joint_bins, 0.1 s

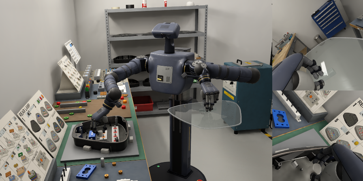R joints 82 5 -85 55 45 -82 81, 713 -47 92, -1 0 -100, 88 -47 -1, 20, tips 15 30 124, 24 64 125, 6 65 125, -10 43 56, -22 42 51. L joints 63 90 -48 133 52 -98 82, 430 447 233, 13 14 -98, -68 -71 -19, 7, tips 16 -36 124, 24 -57 125, 7 -57 125, -10 -43 56, -22 -42 51. Torso joints 701. Base. Camera 1667 955 734, -76 -59 -29, -60 80 -4

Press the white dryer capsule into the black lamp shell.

127 127 128 126 127 129 128 14 128 128 128 128 128 128 128 128 128 128 128 128 128 128 128 128 128 128 128 128 129 128 0 128 128 128 128 128 128 128 128 128 128 128 128 128 128 128 128 128 128 128
